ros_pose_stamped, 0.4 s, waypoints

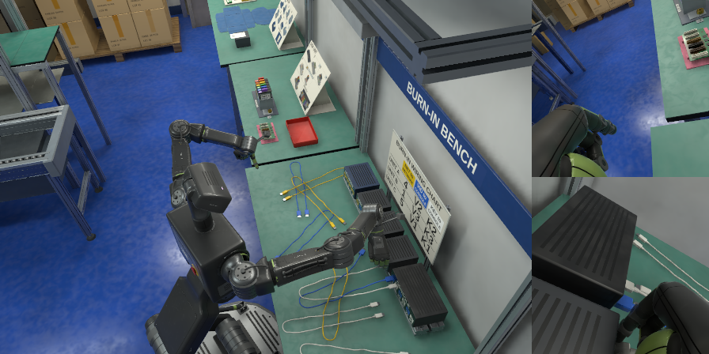R 578 -327 81, 9 -8 -99, -54 -84 2, 0, tips 6 39 122, 16 61 127, 6 45 63, -10 43 56, -22 42 51. L 426 402 202, 17 1 -99, 0 -100 -1, 72, tips 15 12 123, 15 -106 124, 6 -43 75, -10 -40 66, -21 -39 59. Base. Camera -217 -885 1498, 35 62 -70, 83 -55 -8
right_pose: {position: {x: 0.5778, y: -0.3272, z: 0.0807}, orientation: {x: 0.958, y: -0.279, z: 0.056, w: 0.027}}
right_gripper: {position: 0.0000}
right_thumb: {thumb_x: 0.0059, thumb_y: 0.0391, thumb_z: 0.1220}
right_index: {index_x: 0.0158, index_y: 0.0611, index_z: 0.1266}
right_middle: {middle_x: 0.0064, middle_y: 0.0448, middle_z: 0.0631}
right_ring: {ring_x: -0.0100, ring_y: 0.0431, ring_z: 0.0560}
right_little: {little_x: -0.0219, little_y: 0.0422, little_z: 0.0506}
left_pose: {position: {x: 0.4263, y: 0.4016, z: 0.2023}, orientation: {x: -0.996, y: -0.001, z: -0.085, w: 0.003}}
left_gripper: {position: 0.0718}
left_thumb: {thumb_x: 0.0152, thumb_y: 0.0123, thumb_z: 0.1230}
left_index: {index_x: 0.0155, index_y: -0.1055, index_z: 0.1238}
left_middle: {middle_x: 0.0057, middle_y: -0.0435, middle_z: 0.0747}
left_ring: {ring_x: -0.0100, ring_y: -0.0402, ring_z: 0.0662}
left_little: {little_x: -0.0210, little_y: -0.0387, little_z: 0.0592}
base: {forward: 0.0000, left: 0.0000, turn_left: 0.000}

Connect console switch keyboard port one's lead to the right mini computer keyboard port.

right_pose: {position: {x: 0.5852, y: -0.3265, z: 0.0804}, orientation: {x: 0.954, y: -0.289, z: 0.071, w: 0.024}}
right_thumb: {thumb_x: 0.0176, thumb_y: 0.0674, thumb_z: 0.1089}
right_index: {index_x: 0.0225, index_y: 0.0235, index_z: 0.1073}
right_middle: {middle_x: 0.0063, middle_y: 0.0442, middle_z: 0.0632}
right_ring: {ring_x: -0.0102, ring_y: 0.0424, ring_z: 0.0558}
right_little: {little_x: -0.0216, little_y: 0.0418, little_z: 0.0510}
left_pose: {position: {x: 0.4272, y: 0.4015, z: 0.2018}, orientation: {x: -0.996, y: -0.001, z: -0.084, w: 0.003}}
left_gripper: {position: 0.0719}
left_thumb: {thumb_x: 0.0150, thumb_y: 0.0120, thumb_z: 0.1231}
left_index: {index_x: 0.0154, index_y: -0.1056, index_z: 0.1240}
left_middle: {middle_x: 0.0057, middle_y: -0.0435, middle_z: 0.0746}
left_ring: {ring_x: -0.0101, ring_y: -0.0404, ring_z: 0.0659}
left_little: {little_x: -0.0207, little_y: -0.0387, little_z: 0.0592}
base: {forward: 0.0001, left: 0.0000, turn_left: 0.000}
